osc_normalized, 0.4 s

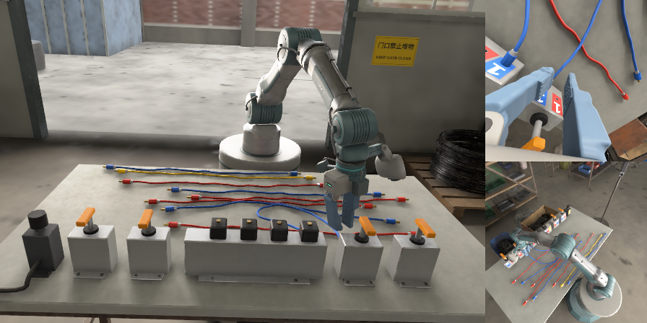R 667 170 887, -6 10 -99, -47 87 12, 22. Base. Camera 1417 -108 1369, -91 2 -40, 1 100 4

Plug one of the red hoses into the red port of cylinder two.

[-0.108, 0.342, -0.018, 0.048, 0.045, 0.445, 0.51, 0.000, 0.000, 0.000]
